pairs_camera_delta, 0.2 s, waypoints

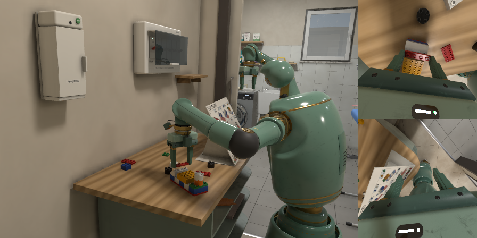R 412 -191 1659, -2 98 20, 89 -7 44, 77. L 10 170 1082, -3 98 20, 84 -8 54, 63. Base. Camera 1276, 2 -98 -20

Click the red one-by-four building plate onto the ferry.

R: position x=+0 y=+0 z=+0 | L: position x=-3 y=+6 z=-2 rotation rx=-0.1 ry=+0.1 rz=-0.5 grip=-10 | base forward=+0 left=+0 turn_left=+0.0
